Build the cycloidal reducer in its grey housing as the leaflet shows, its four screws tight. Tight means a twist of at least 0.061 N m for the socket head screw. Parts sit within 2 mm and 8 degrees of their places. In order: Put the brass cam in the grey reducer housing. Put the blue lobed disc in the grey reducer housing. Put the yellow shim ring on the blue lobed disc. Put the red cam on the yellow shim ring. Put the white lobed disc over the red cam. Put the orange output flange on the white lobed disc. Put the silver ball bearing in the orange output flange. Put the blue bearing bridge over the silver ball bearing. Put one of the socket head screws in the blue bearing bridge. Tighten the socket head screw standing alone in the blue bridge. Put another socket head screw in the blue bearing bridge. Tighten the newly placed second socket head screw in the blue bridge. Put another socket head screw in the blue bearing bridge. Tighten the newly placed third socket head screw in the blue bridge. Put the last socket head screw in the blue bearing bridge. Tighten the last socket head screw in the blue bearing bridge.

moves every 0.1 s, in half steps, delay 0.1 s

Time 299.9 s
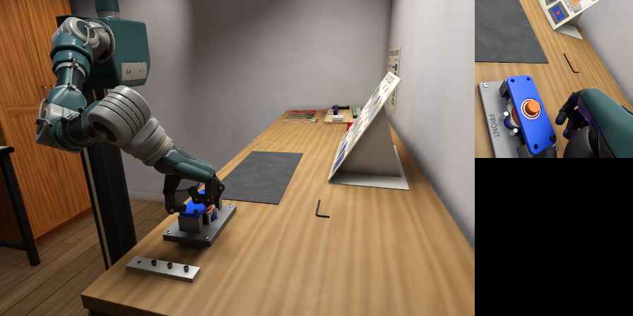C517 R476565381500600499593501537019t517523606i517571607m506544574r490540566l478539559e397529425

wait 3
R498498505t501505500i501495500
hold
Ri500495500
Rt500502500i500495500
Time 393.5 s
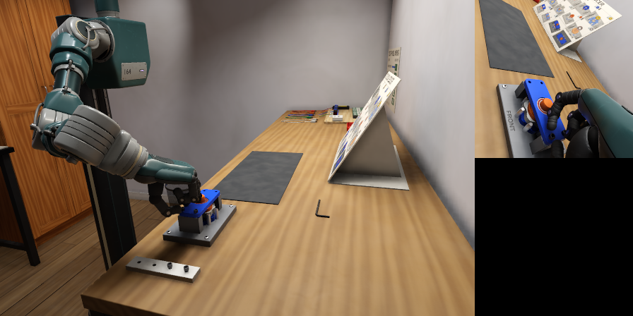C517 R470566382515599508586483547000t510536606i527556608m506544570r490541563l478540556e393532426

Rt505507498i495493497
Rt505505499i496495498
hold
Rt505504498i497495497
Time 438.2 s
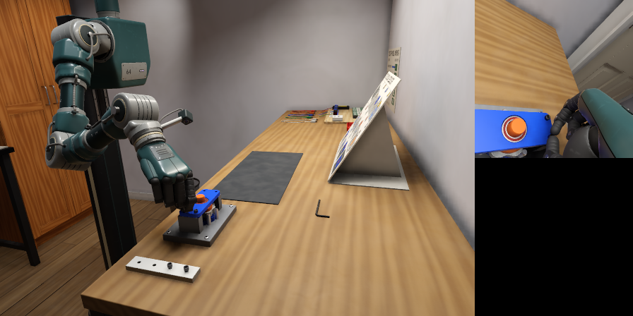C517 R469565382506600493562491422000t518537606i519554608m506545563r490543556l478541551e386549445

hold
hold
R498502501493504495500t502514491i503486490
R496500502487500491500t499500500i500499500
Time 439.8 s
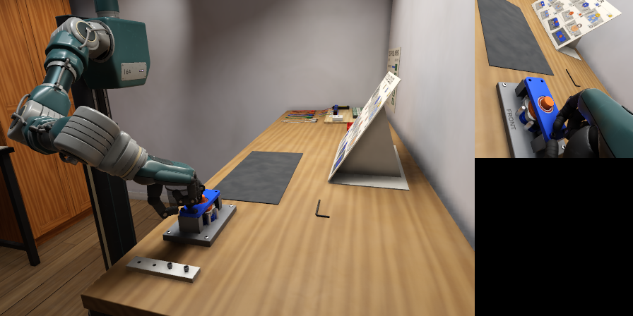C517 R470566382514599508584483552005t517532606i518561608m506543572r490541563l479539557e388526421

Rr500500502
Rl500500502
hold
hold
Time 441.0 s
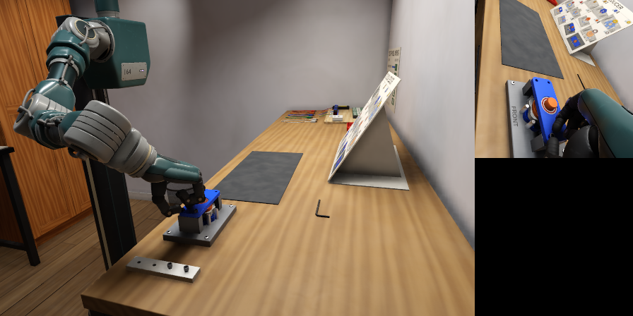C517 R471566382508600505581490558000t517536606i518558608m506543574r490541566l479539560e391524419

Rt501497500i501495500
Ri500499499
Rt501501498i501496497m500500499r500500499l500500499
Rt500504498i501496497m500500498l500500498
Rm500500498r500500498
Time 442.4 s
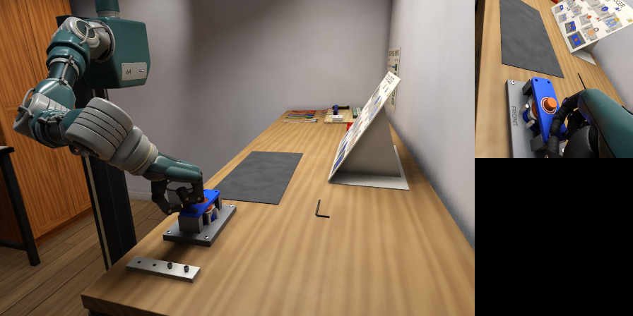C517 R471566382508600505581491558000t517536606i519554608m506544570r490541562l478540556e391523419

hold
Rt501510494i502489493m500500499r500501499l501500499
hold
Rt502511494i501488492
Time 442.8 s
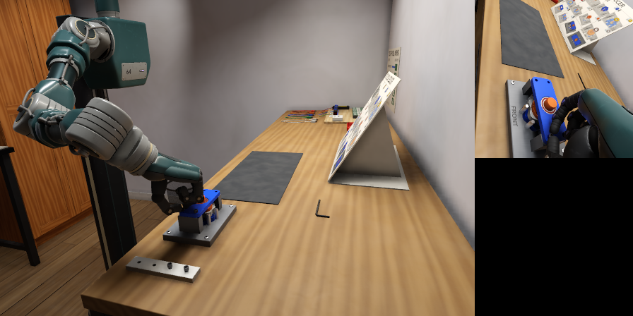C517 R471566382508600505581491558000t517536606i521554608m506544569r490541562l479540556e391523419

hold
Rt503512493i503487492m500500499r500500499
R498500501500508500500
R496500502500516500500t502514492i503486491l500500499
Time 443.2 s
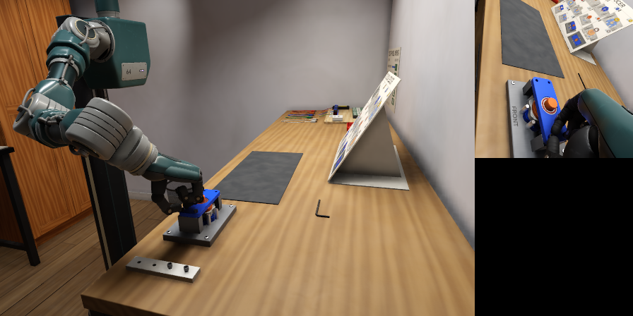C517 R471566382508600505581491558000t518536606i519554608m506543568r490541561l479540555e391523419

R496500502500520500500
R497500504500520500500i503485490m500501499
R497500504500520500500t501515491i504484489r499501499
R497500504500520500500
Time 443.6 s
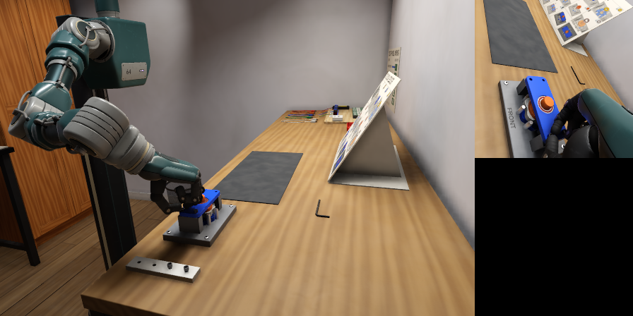C517 R471566382508600504588491546000t519537606i519554608m506544567r491541560l479540554e387526420

R497500504500520500500t501516490i504483488
R497500504500520500500
R497500504500520500500t500517489i504482487m500500499r500500499l500500499
R497502504500520500500
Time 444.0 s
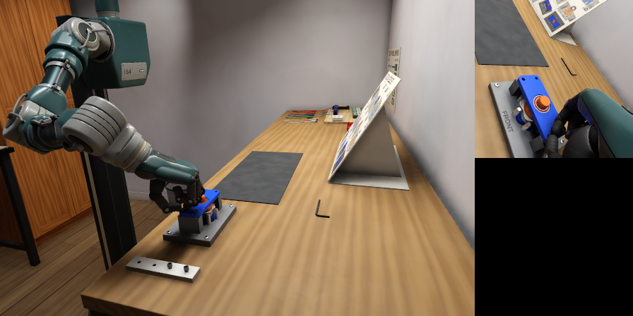C517 R470566382509600503594491533000t519537606i519554608m507544567r490542559l479540554e383528422

R497502504500520500500t501518488i505481486e489514510
R497502504500522500500
R496502502501522502500t501519487i505480485m500500499
R496502502501520502500
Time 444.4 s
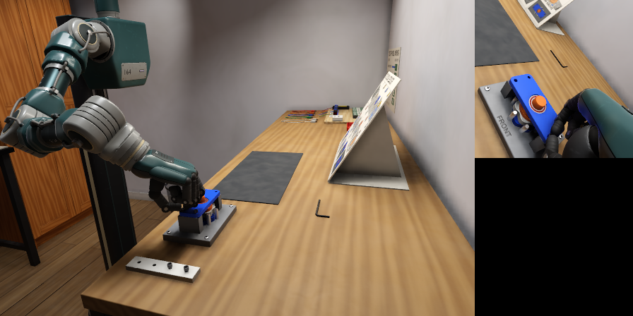C517 R470566382509600501598491518000t519537606i519554608m507544566r490542559l478540553e379530423

R497502504500520500500t501520486i505480484r500501499l500501499
R497502504500520500500
R497502504500520500500t501521485i505479483m500500499
R497502504500520500500
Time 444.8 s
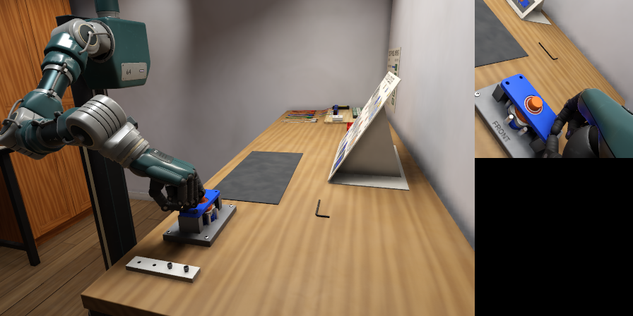C517 R470566382509600500600491503000t519537606i519554608m507544565r490543558l478541552e376531425

Rt502522484i506478482r500500499
R498502501500504500500
Rt502523483i506477480l501500499
hold
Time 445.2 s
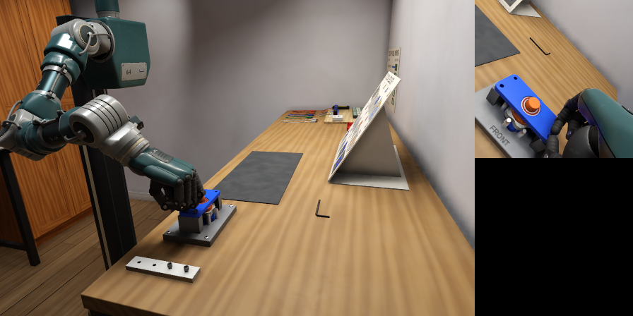C517 R470566382509600499599491494000t519537606i519554608m507544564r490543557l478541552e375532426

R499502503500502500500t502524482i506476480m500500499
R499502503500510500500
R498502501500516500500t502525481i506475478r500501499
R498502501500520500500
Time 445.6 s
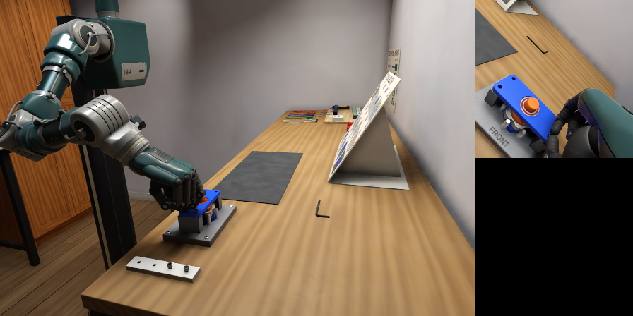C517 R470566382509600499599491490000t519537606i519554609m507544563r490543557l479541551e374533426

R498502501500520500500
R498502501500514500500
hold
hold
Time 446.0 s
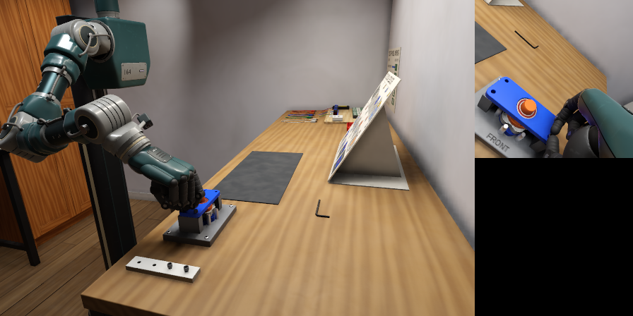C517 R470566382509600498597491479000t518537607i519555609m507544563r490543556l479541551e373534428

R498504501500508500500
R498504501500518500500
R498504501500522500500
R497504499500520500500
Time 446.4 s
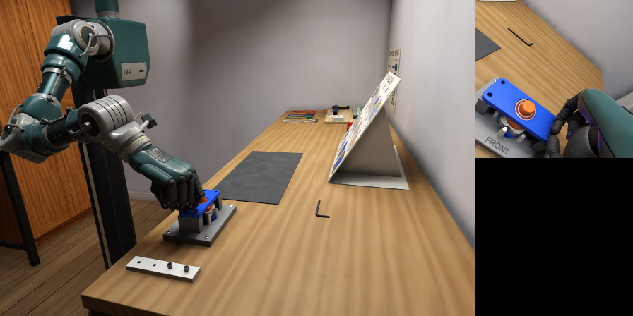C517 R470565382509600497595491471000t517537607i519555609m507544563r490543556l479541551e373535429

R497504499500512500500
hold
hold
R497504499500510500500
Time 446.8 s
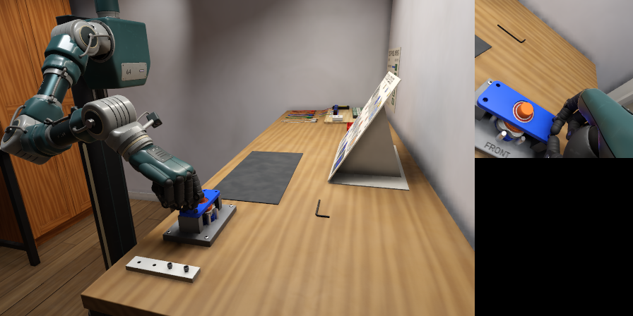C517 R470565382509600497593491464000t517537606i519555609m507544563r490543556l479541551e373536430

R497504499500518500500
R497504499501522502500
R497504499501520502500
R497504499500512500500
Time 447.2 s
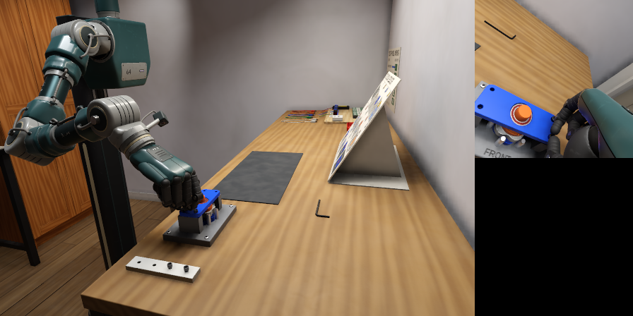C517 R470565382508600496588491453000t516537606i519555609m507544563r490543556l479541551e373538431

hold
R497504499498502501500
hold
hold
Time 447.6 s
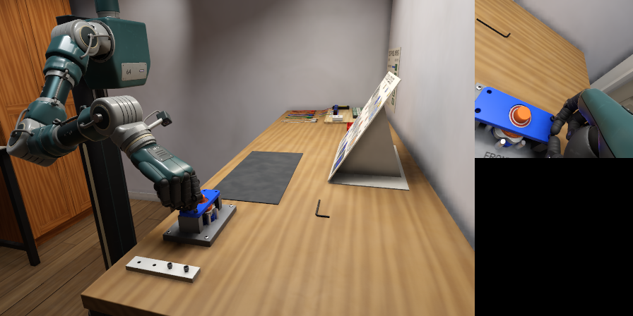C517 R470565382508600495586491450000t516537606i519555609m507544563r490543556l479541551e374539432

R497504499500508500500
R496504497500518500500
R496504497501522502500
R496504497501520502500
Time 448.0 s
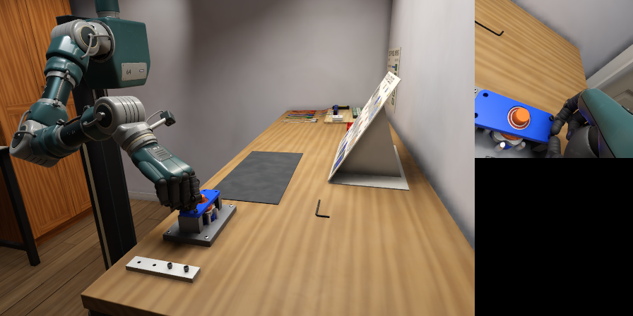C517 R470565382508600495581491443000t516537606i519554609m507544563r490543556l479541551e374540433

R497504499500512500500
hold
hold
R497504499501510502500
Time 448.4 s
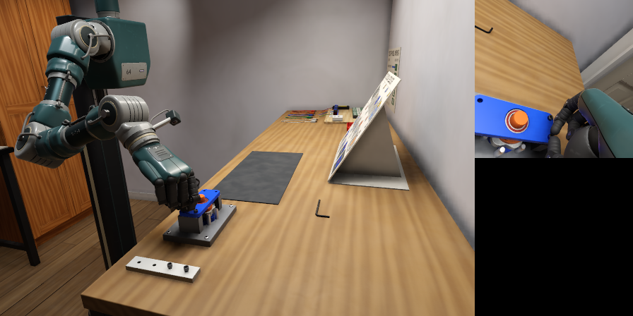C517 R469565382507600494577491437000t516537606i519554608m507544563r490543556l479541551e376541435

R497504499501518502500e514512515
R497504499500520500500t506525480m500501499
R497504499500520500500
R497504499500514500500
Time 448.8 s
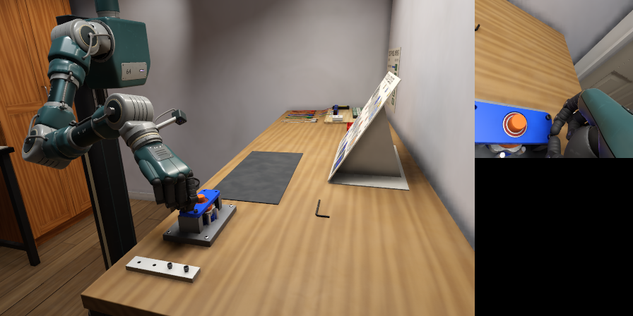C517 R469565382507600494569491428000t516537606i519554608m507545563r490543556l479541551e378543437

hold
hold
R499500503493504495500t505520486i504481485
R498498505486500489500t501507496i501493496
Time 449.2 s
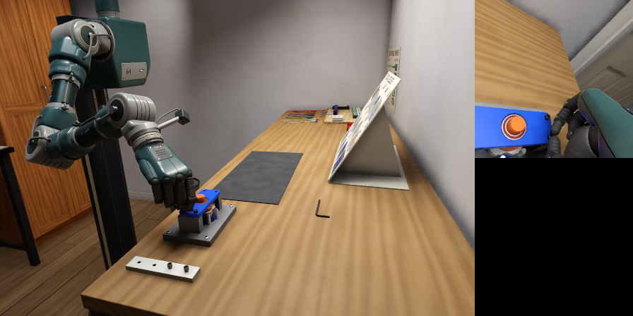C517 R469565382507600493566490425000t516537606i519554608m507545562r490543556l479541551e379544438

R498498505491468491500t500499500i500501500
R499498503496434497500i500501500
R499498503499422498500t500497500i500502500
R499496503501420497500t500496500i500503500
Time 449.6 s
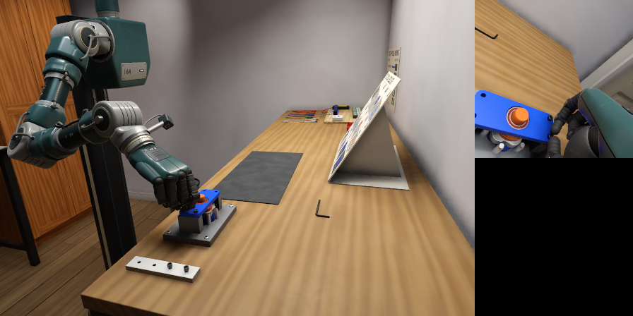C517 R469565382514599491585483449000t516537606i519555609m507545562r490543556l479541551e371541435

R501496502501420497500t500495500i499507499m500499502r500499501l500499501e499448449
R503496501501422497500t501498500m500498506r500500503l501498503
R504496503501422497500i499503499m500498507r500499504l500498505
R501496502501420497500t501500500m500499507
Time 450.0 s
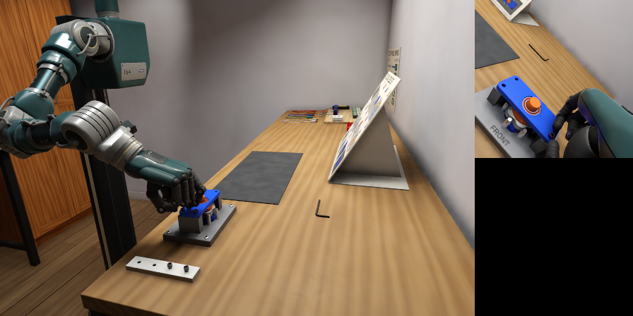C517 R470566382517599501599483504005t516532606i518562608m507544567r490543558l479540553e370530425

R502498504501420497500t501500500m500500506r500497504
R502500504501426497500m500501503r500498504l501500502
R501498506500454500500m500501502r500499505
R498496505500484500500r500500502l500500502
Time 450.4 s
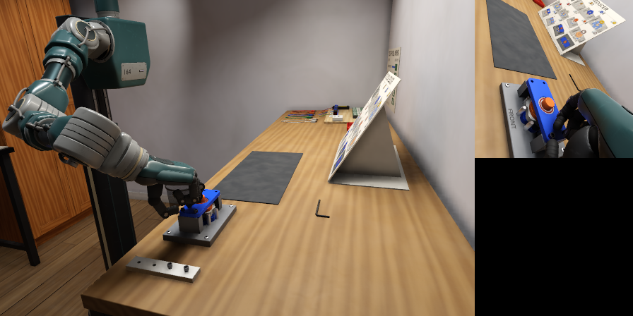C517 R471566382515598510582482555005t517533606i518562607m507543573r490540564l479539557e386523419

Rr500500502l500500502
hold
R501500502
hold
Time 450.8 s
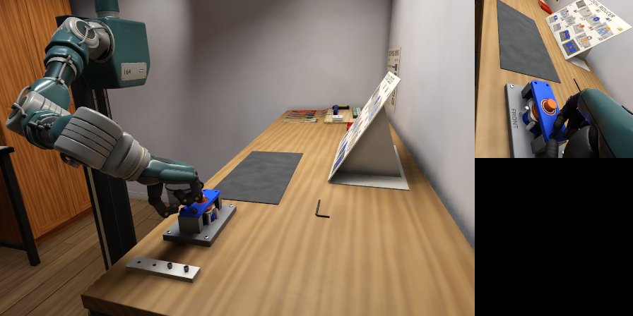C517 R470566383514598511580482557005t517533606i518562607m507544574r490540566l479539559e389522418

hold
R499498503
R502500504498500501500
hold
hold
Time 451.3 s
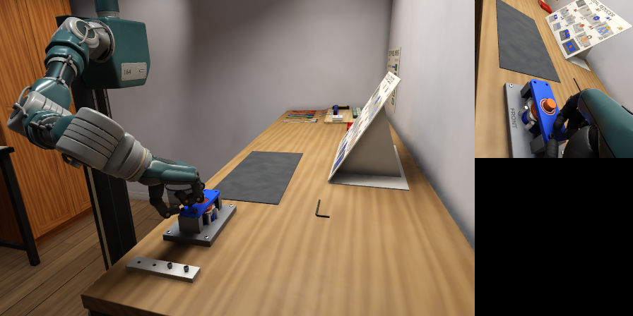C517 R471566383514599510580483557005t517533606i518562607m507544574r490540566l479539559e390522418

hold
R496498502495500507500t500502500i500498500
R496498502489500514500t500505500i500495500
R499496503
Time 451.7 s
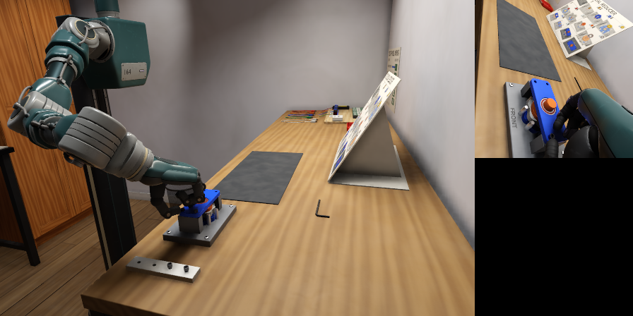C517 R471566382512599509580485558005t517533606i518561608m507544574r490540566l479539559e390522418

Ri501495500
Rt500496500i500495500
Rt500496500i500495500
Rt500498500i500499500
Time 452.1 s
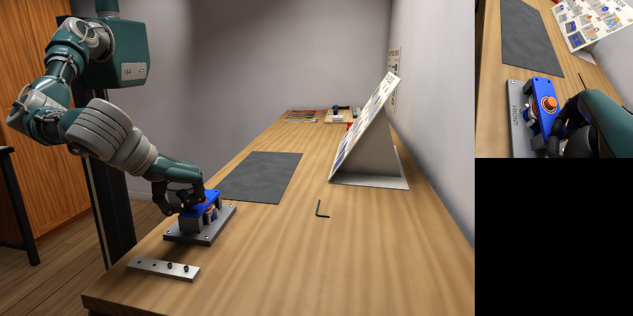C517 R471566382508600505581491558000t517536606i519555608m507544574r490540566l479539559e390521418

Rt501504499i501497498m500500499r500500499l500500499
Rt501505498r500501498
Rm500500498l500500498
Rt500503499i500496498r500500498
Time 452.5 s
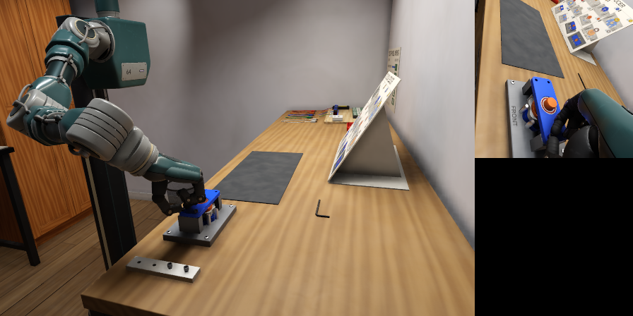C517 R471566382508600505581491558000t518536606i519554608m507544573r490541565l478539558e390521418

Rt500504499
Rt500505498i501495497m500500499l501501499
Ri501494497r500500499
Rt501506497i502493496m500500499
Rt501507497i502492496m500500499r500501499
Rt501507496l500500499
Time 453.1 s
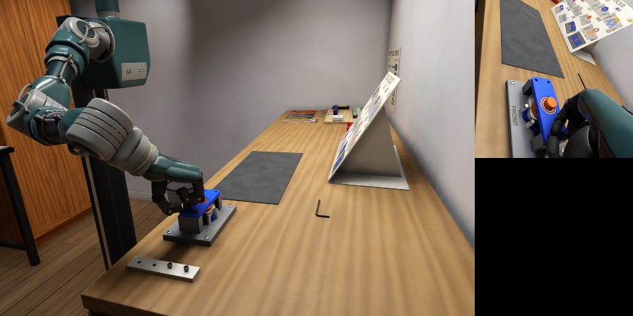C517 R471566382508600505581491558000t518536606i520554608m507544571r490540563l479540557e390521418

Rt500508496i500491495m500500499r500500499
hold
Rt501509495i501490494m500500499
hold
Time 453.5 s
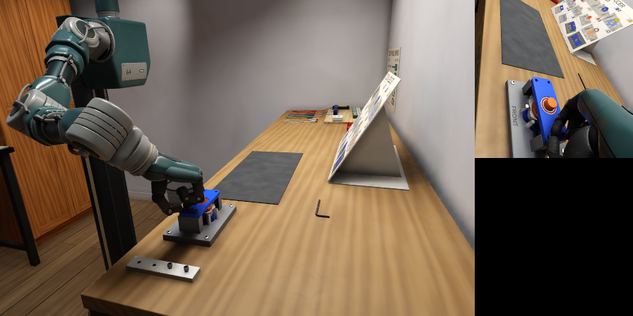C517 R471566382508600505581491558000t517536606i519554608m507544570r491541562l479540556e390521418

Rt502510494i502489493r499501499
hold
Rt501512493i500488492m500500499l500500499
R498500501498508501500
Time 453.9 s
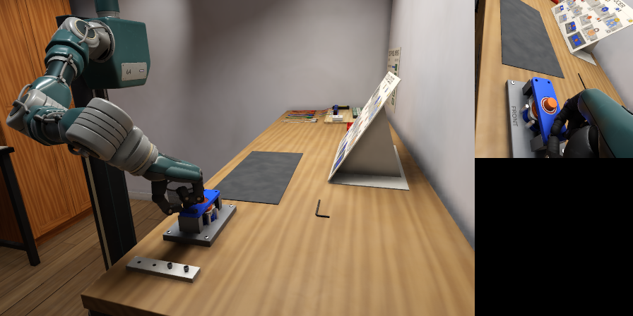C517 R471566382508600505581491558000t517536606i519554608m507544569r490541561l479540556e390521418

R496500502498516501500t502513493i502487492r500500499
R497500504500520500500t502514492i502486491m500500499
R496500502500520500500
R498500501500520500500
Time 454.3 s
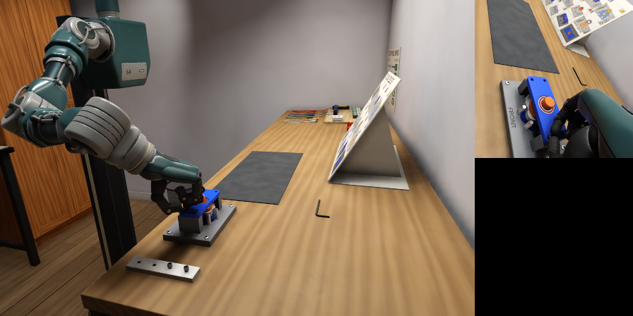C517 R471566382508600504587491548000t516537606i519554608m507544568r490541560l478540555e386522418

R498500501500520500500t504515491i504485490r500500499l500501499
R498500501500522500500
R496500502500522500500t504516490i504484489m500500499
R496500502499520498500
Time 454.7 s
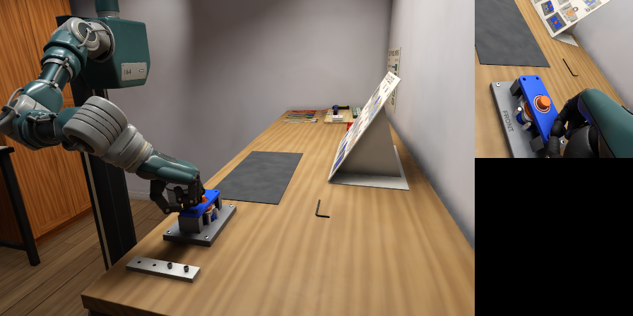C517 R471566382508600503593491534000t517537606i519554608m507544567r490541560l478541554e382524419

R496500502499520498500t504517489r500501499
R496500502500520500500t504518489i504483488m500500499
R496502502500520500500
R496502502500520500500t504519488i504482487r500500499l501500499
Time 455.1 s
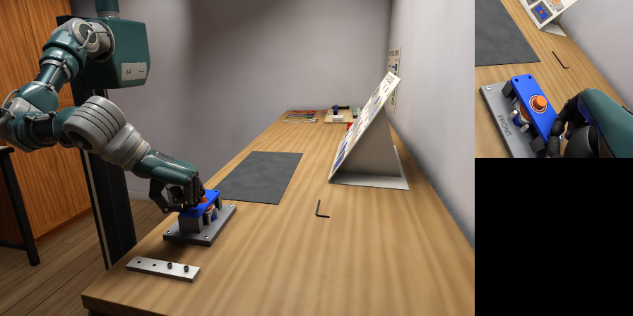C517 R470566382509600502597491520000t516537606i519554608m507544566r490542559l478541554e377525420

R496502502500520500500t505519487i504482486
R498502501500522500500
R498502501500522500500t505520486i504481485m500500499
R496502502498520501500
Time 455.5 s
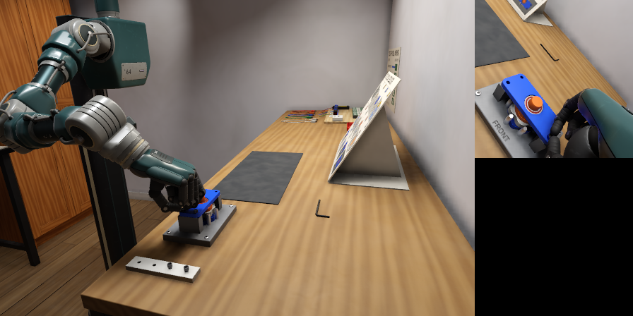C517 R470566382509600501599491505000t516537606i519554608m507544566r490542558l479541553e374526421

R496502502498518501500t506521485i505480484r500501499
R497502504500512500500
Rt506522484i505479483m499501499l500501499
hold
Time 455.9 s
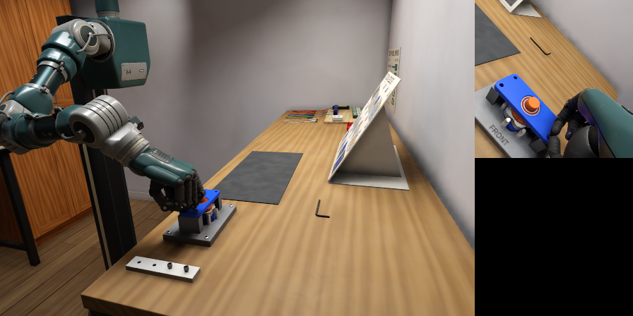C517 R470566382509600499599491495000t516537606i519554608m507544565r490543558l479541553e371527422

Rt506523483i506478482r500500499
R499502503500502500500
R497502504500510500500t506524482i506477481m500500499
R496502502500518500500
R496502502500520500500t506525481i506477480l500500499
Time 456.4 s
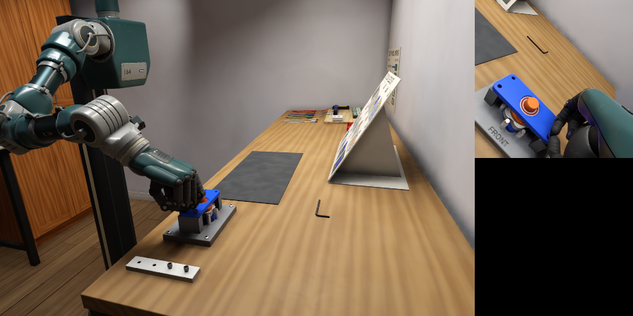C517 R470566382509600499599491490000t516537606i519554608m506545564r490543557l478542552e371527422

R496502502500520500500
R499502503500514500500
hold
R499502503
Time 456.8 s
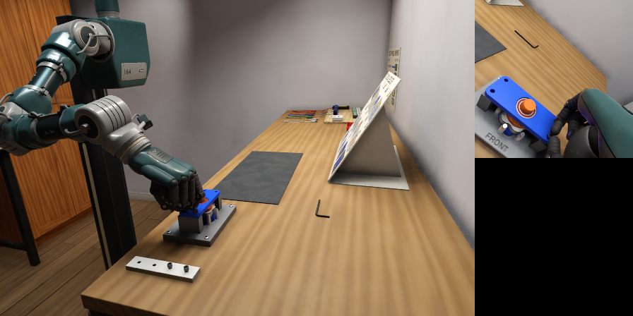C517 R470566382509600498597491479000t516537606i519554608m506545563r490543557l478542551e369528423

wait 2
R499502503500508500500
R498502501500518500500
R496502502500522500500
R498502501500520500500
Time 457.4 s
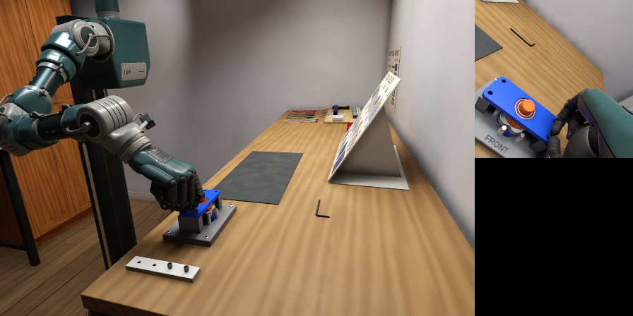C517 R470566382509600498596491473000t516537606i519554608m506545563r490543557l478542551e369528423

R499502503500514500500
hold
hold
R499502503500508500500
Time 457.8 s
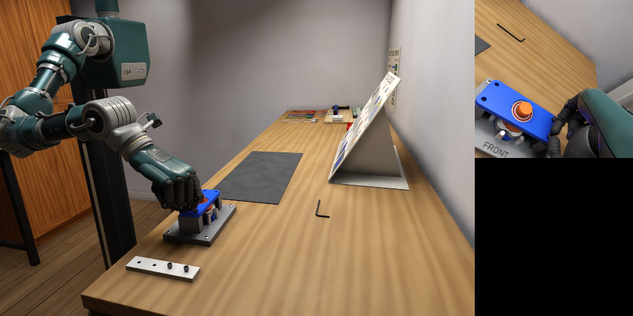C517 R470566382508600497593491464000t516537606i519554608m506545563r490543557l478542551e369530425

R498504501500518500500
R498504501500522500500
R498502501500520500500t507525480r500501499
R499502503500514500500
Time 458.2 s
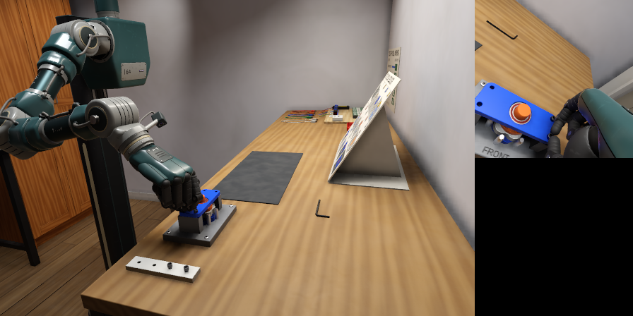C517 R470566382508600496589491455000t516537606i519554608m506545563r490543557l478542551e369531426

hold
hold
R499504503500510500500
R499504503500518500500
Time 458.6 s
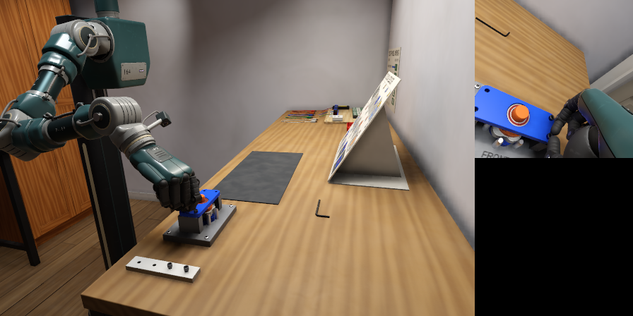C517 R469566382508600496586491450000t516537606i519554608m506545563r490543556l478542551e369532427

R499504503500522500500e512520519
R500504504500520500500
R500504504500514500500
hold
